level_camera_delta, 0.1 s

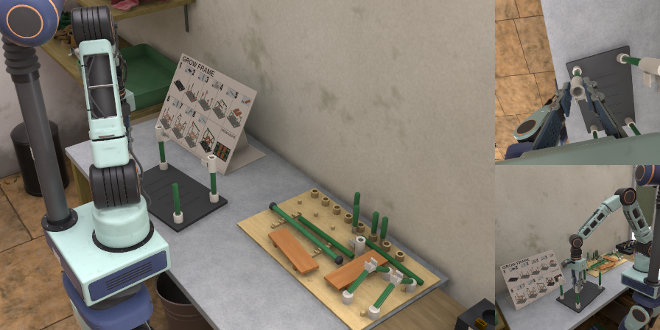R -401 998 1598, 0 100 1, 72 -1 69, 25. Base. Camera 2012, -1 56 83, 100 1 0

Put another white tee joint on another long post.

R501503499499500499475
